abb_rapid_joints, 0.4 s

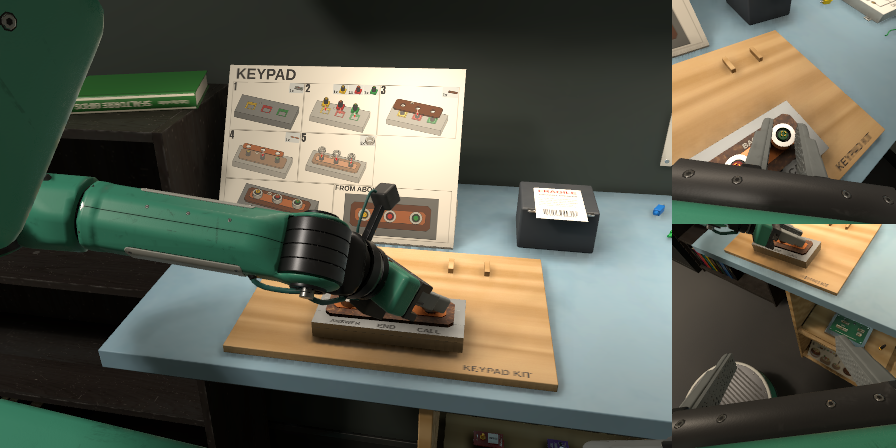R joints 0 61 40 143 -77 89 3, 374 -320 184, 49 54 -68, 72 -69 -4, 110. L joints 91 19 -98 99 -137 47 62, 665 -109 65, 61 -52 -60, -65 -76 0, 24. Torso joints 530. Camera 0 -205 523, 84 28 -46, 30 -95 -3
T_ROB_R: MoveAbsJ [-0.3,61.1,39.7,143.1,-77.1,88.9,2.5], vmax, fine, tool0;
T_ROB_R: g_MoveTo 110.0;
T_ROB_L: MoveAbsJ [90.7,18.7,-98.2,99.4,-136.8,46.5,62.4], vmax, fine, tool0;
T_ROB_L: g_MoveTo 24.3;
Set_torso [530.4];

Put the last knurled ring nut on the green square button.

T_ROB_L: MoveAbsJ [90.5,18.7,-98.2,99.5,-137.0,46.6,62.5], vmax, fine, tool0;
T_ROB_L: g_MoveTo 40.3;
